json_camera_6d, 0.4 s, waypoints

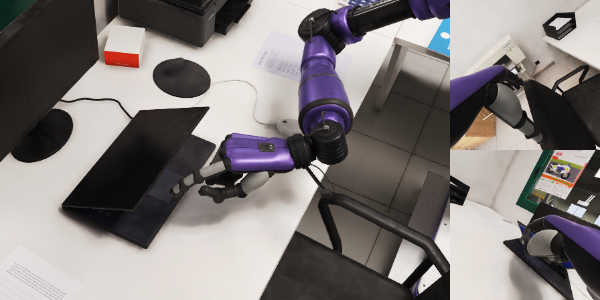R -35 130 1767, -60 64 47, -79 -41 -46, 0, tips 57 137 166, 50 193 212, 9 70 112, -17 66 102, -39 66 95. L 625 158 1359, -6 65 75, 44 -66 61, 168, tips 26 18 216, 37 -182 218, 7 -183 219, -22 -184 213, -49 -181 180. Camera 1511, 7 -65 -75
{"right": {"position": [-0.035, 0.130, 1.767], "rotation": [0.102, 0.649, -0.754, -0.792, -0.406, -0.456], "gripper": 0.000, "thumb": [0.057, 0.137, 0.166], "index": [0.050, 0.193, 0.212], "middle": [0.009, 0.070, 0.112], "ring": [-0.017, 0.066, 0.102], "little": [-0.039, 0.066, 0.095]}, "left": {"position": [0.625, 0.158, 1.359], "rotation": [-0.895, -0.372, 0.247, 0.442, -0.659, 0.608], "gripper": 0.168, "thumb": [0.026, 0.018, 0.216], "index": [0.037, -0.182, 0.218], "middle": [0.007, -0.183, 0.219], "ring": [-0.022, -0.184, 0.213], "little": [-0.049, -0.181, 0.180]}}

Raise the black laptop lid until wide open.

{"right": {"position": [-0.061, 0.132, 1.785], "rotation": [0.101, 0.649, -0.754, -0.792, -0.406, -0.456], "gripper": 0.000, "thumb": [0.057, 0.137, 0.166], "index": [0.050, 0.193, 0.212], "middle": [0.009, 0.070, 0.112], "ring": [-0.017, 0.066, 0.103], "little": [-0.038, 0.066, 0.095]}, "left": {"position": [0.625, 0.157, 1.359], "rotation": [-0.895, -0.373, 0.247, 0.442, -0.659, 0.609], "gripper": 0.168, "thumb": [0.026, 0.018, 0.216], "index": [0.037, -0.182, 0.218], "middle": [0.007, -0.183, 0.219], "ring": [-0.022, -0.184, 0.213], "little": [-0.049, -0.181, 0.180]}}
